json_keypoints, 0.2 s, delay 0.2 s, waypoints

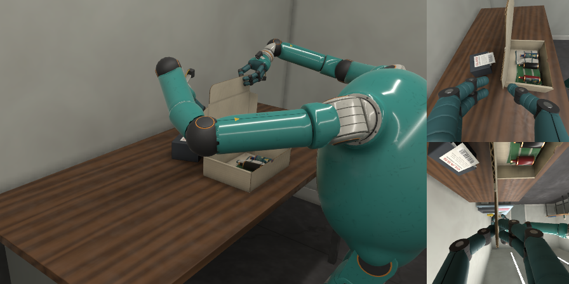R 546 -164 319, 4 91 -41, -100 3 -3, 1, tips 0 -10 146, 12 8 147, -12 8 147. L 557 145 271, 18 -68 -71, -98 -11 -14, 31, tips 0 25 146, 12 -23 146, -12 -23 146. Base. Camera -263 1205 704, 52 -76 -38, -82 -58 3
{"right": {"points": [541.5, -273.0, 368.3, 556.3, -163.8, 319.5, 535.7, -163.3, 318.9], "thumb": [0.0, -9.6, 145.9], "index": [11.5, 8.0, 147.2], "middle": [-11.5, 8.3, 147.2]}, "left": {"points": [535.6, 227.0, 356.1, 531.3, 142.4, 267.3, 581.9, 147.8, 274.5], "thumb": [0.0, 25.1, 145.5], "index": [11.5, -23.4, 146.2], "middle": [-11.5, -23.5, 146.2]}, "base": [0.0, 0.0, 0.000]}

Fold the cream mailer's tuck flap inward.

{"right": {"points": [527.4, -271.9, 366.2, 548.8, -163.0, 319.4, 529.1, -162.5, 316.0], "thumb": [0.0, 2.6, 140.4], "index": [11.5, 1.1, 143.1], "middle": [-11.5, -0.3, 143.1]}, "left": {"points": [535.2, 226.9, 356.2, 530.8, 142.3, 267.3, 581.7, 147.7, 274.6], "thumb": [0.0, 24.9, 145.9], "index": [11.5, -23.7, 146.3], "middle": [-11.5, -23.7, 146.2]}, "base": [0.0, -0.1, 0.000]}
